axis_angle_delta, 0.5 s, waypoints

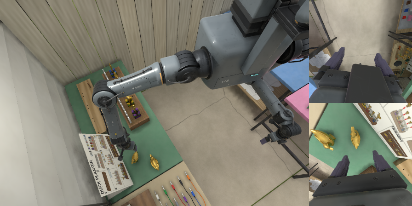R 150 -598 960, 0 1 -100, -29 -96 -1, 72. L 300 300 978, 0 0 -100, 0 -100 0, 94. Base. Camera 456 -423 2117, -46 4 -89, 20 98 -6

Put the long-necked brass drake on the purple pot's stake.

right position: 7.0 -0.6 -3.6; rotation: -0.05 0.02 -1.00 6.1
left position: 0.0 0.0 0.0
base: 0.0 0.0 0.0
